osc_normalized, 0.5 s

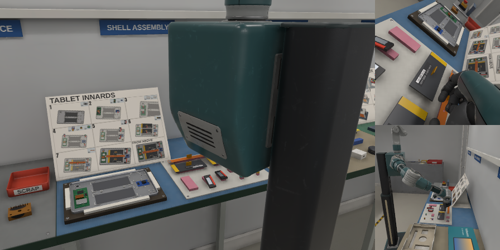R 473 -304 38, 0 0 -100, 25 97 0, 16, tips 17 25 107, 17 68 108, 6 43 74, -10 41 66, -21 39 60. Base. Camera -290 382 530, 74 -57 -35, -61 -79 0

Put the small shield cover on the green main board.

[-0.008, -0.654, -0.010, 0.000, 0.000, 0.000, 0.66, 0.000, 0.000, 0.000, 0.000, 0.000, 0.000, 0.000, 0.000, 0.000, 0.000, 0.000, 0.000, 0.000, 0.000, 0.000, 0.000, 0.000, 0.000]
